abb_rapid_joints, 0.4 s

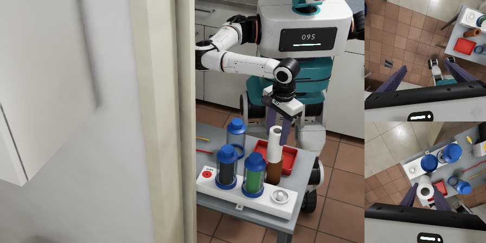R joints 101 32 -86 86 -80 101 -69, 500 -163 254, -2 0 -100, -84 -55 2, 49. L joints 150 45 -119 102 132 -99 50, 374 233 400, 0 0 -100, 0 -100 0, 128. Torso joints 337. Base. Camera 1590 -475 1248, -77 0 -64, 3 100 -3
T_ROB_R: MoveAbsJ [101.3,32.5,-86.2,85.9,-80.5,101.1,-68.7], vmax, fine, tool0;
T_ROB_R: g_MoveTo 48.8;
T_ROB_L: MoveAbsJ [150.4,45.0,-119.0,102.4,132.2,-99.2,50.0], vmax, fine, tool0;
T_ROB_L: g_MoveTo 128.0;
Set_torso [336.8];
Set_base [0.0,0.0,0.0];

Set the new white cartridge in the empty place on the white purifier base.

T_ROB_R: MoveAbsJ [98.4,22.0,-88.5,69.2,-84.3,97.5,-73.3], vmax, fine, tool0;
T_ROB_R: g_MoveTo 31.1;
T_ROB_L: MoveAbsJ [150.4,45.1,-119.0,102.5,132.2,-99.1,50.0], vmax, fine, tool0;
Set_base [-0.1,0.0,0.0];
